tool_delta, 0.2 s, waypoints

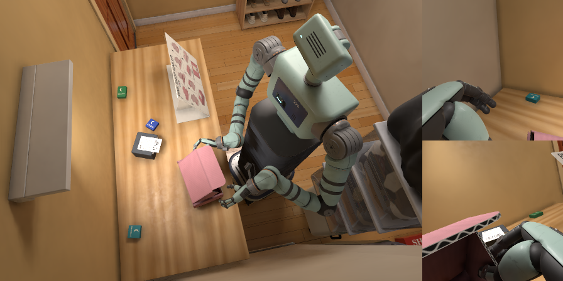R -102 1178 414, -68 39 -63, -72 -18 67, 1, tips 13 31 104, 18 46 105, 3 44 105. L 35 1072 192, -68 71 18, 44 19 88, 61, tips 12 -2 104, 18 -76 105, 3 -76 105. Base. Camera 1300, -2 93 38, 100 2 0

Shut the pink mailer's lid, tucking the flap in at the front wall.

R499500501500500500499t497505498i500494498 L541511507476477516501t500500500i500500500m500500500 B500500500
